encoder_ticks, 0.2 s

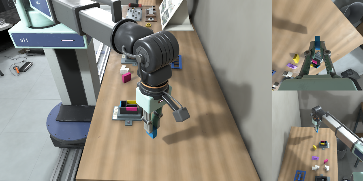R joints -42 93 154 153 0 -93 2, 622 510 97, 0 0 -100, 65 -76 0, 13. Torso joints 596. Camera 986 490 531, -76 -4 -65, -4 100 -2
1573,3104,154,153,2046,993,2066,13,596

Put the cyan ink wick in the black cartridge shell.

1568,3120,126,126,2046,976,2273,12,596
